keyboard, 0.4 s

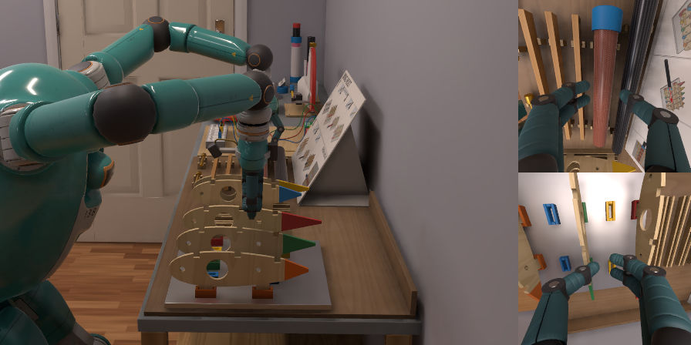R -9 493 1386, -1 99 13, 1 -13 99, 14, tips 0 -16 145, 12 15 147, -12 15 146. L 11 533 2007, 3 100 0, 100 -3 1, 42, tips 0 30 146, 12 -29 147, -12 -29 147. Base. Camera 628, 0 29 96, 100 -1 0

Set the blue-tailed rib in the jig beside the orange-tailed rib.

R> f1 w95
